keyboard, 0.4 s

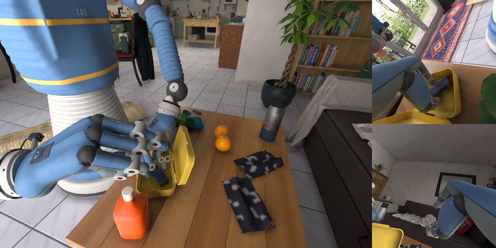R -77 271 295, 83 48 27, 53 -84 -14, 43, tips 26 27 198, 26 123 200, 11 70 120, -18 65 106. L -106 517 495, 18 96 -23, 79 0 61, 30, tips 27 -36 198, 27 -114 200, 11 -70 119, -19 -65 106. Camera 971, 1 53 85, 100 -2 0

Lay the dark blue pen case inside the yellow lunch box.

L> r32 thumb 0 2 0 index -1 -2 0
